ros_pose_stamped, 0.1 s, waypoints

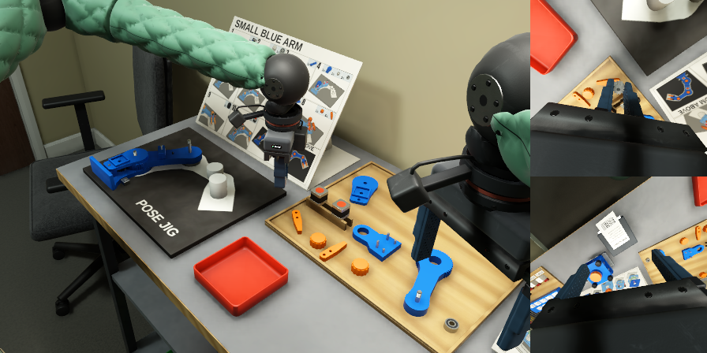R 525 -331 299, 0 0 -100, 32 95 0, 110. L 719 112 105, 1 0 -100, 82 57 0, 18. Base. Camera 161 -435 663, 56 59 -58, 73 -68 1
right_pose: {position: {x: 0.5254, y: -0.3310, z: 0.2990}, orientation: {x: -0.160, y: -0.987, z: 0.001, w: 0.000}}
right_gripper: {position: 0.1100}
left_pose: {position: {x: 0.7191, y: 0.1116, z: 0.1047}, orientation: {x: 0.463, y: 0.887, z: 0.001, w: 0.002}}
left_gripper: {position: 0.0179}
base: {forward: 0.0000, left: 0.0000, turn_left: 0.000}

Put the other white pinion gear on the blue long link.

right_pose: {position: {x: 0.5259, y: -0.3318, z: 0.2990}, orientation: {x: -0.157, y: -0.988, z: 0.001, w: 0.000}}
left_pose: {position: {x: 0.7011, y: 0.2242, z: 0.1047}, orientation: {x: 0.391, y: 0.920, z: 0.000, w: -0.001}}
left_gripper: {position: 0.0004}
